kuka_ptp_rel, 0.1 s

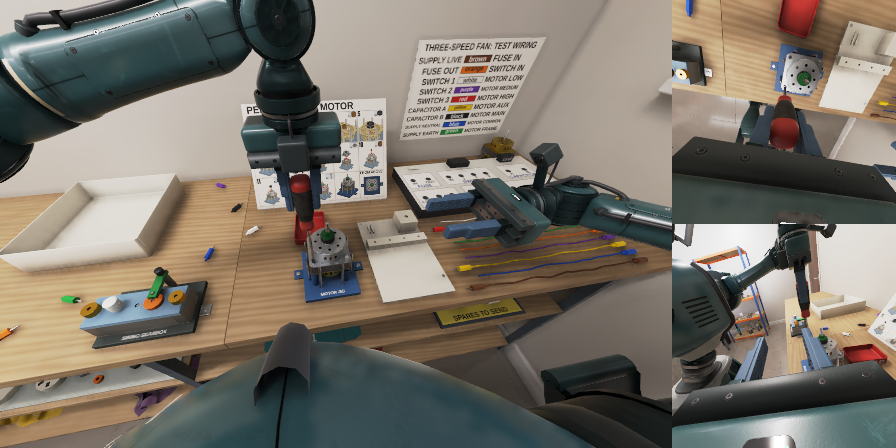R joints 90 92 -106 119 -1 63 -105, 325 -215 240, 0 100 0, 100 0 0, 48. L joints 105 14 -80 97 106 -101 -96, 383 -8 254, 0 -1 -100, -5 -100 1, 29. Torso joints 382. Base. Head -10 45. Camera 109 -14 472, 70 -12 -71, -17 -99 0

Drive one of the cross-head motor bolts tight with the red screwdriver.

L: PTP_REL {A1 0.57, A2 -0.19, A3 -0.24, A4 -0.47, A5 0.60, A6 -0.13, A7 5.89}
L: GRIP(0.1)
